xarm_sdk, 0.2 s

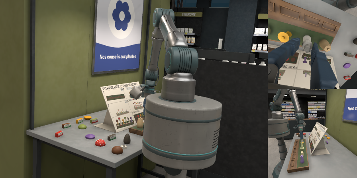R 348 -377 110, 1 12 -99, 12 99 12, 39. Base. Camera -357 1223 569, 44 -88 -17, -89 -46 7
arm.set_servo_cartesian([348.0, -377.4, 110.3, 172.9, -0.1, 173.2])
arm.set_gripper_position(364)
base.move(0.0, 0.0, 0.0)

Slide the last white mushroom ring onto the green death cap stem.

arm.set_servo_cartesian([348.7, -376.6, 145.5, 173.0, 0.0, 173.2])
